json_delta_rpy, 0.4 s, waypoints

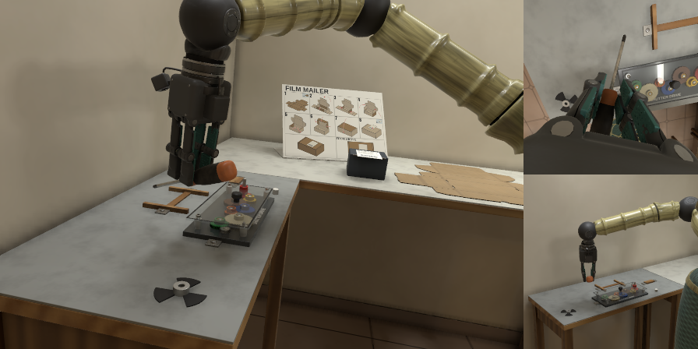R 785 -9 135, 11 -9 -99, -55 -84 1, 26. Base. Camera 624 590 293, 7 -97 -25, -99 -10 9

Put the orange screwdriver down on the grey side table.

{"arm": {"position": {"x": 17.7, "y": 17.2, "z": -25.8}, "rotation": {"roll": -7.6, "pitch": -12.1, "yaw": 21.4}, "grip": 0.00}}
